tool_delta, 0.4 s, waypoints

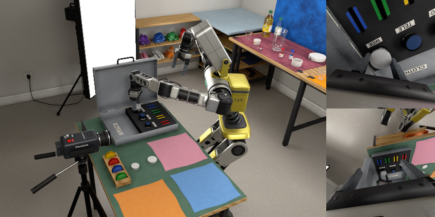R 119 847 1772, -23 97 -13, 47 -1 -88, 110. L -137 1051 1662, 0 100 0, -24 0 -97, 56. Base. Camera 1130, 2 54 84, 100 -3 0

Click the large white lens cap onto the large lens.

L500500509500500499490 B500500500
